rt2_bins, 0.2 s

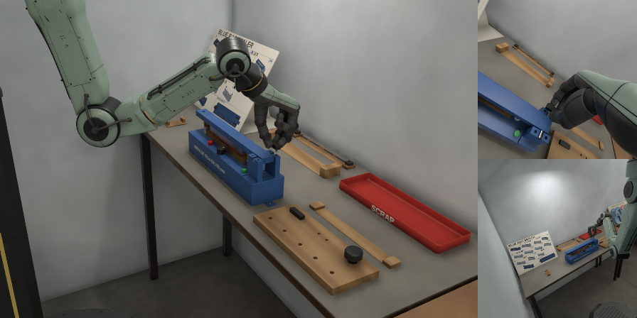R 516 -239 159, 2 -1 -100, 100 -9 2, 9, tips 19 42 148, 31 71 150, 8 70 150, -14 52 67. Base. Camera -225 -1154 671, 51 74 -43, 83 -56 2

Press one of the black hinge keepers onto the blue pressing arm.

0 128 129 128 128 128 128 255 128 128 128 128 128 128 128 128 128 128 128 128 128 128 128
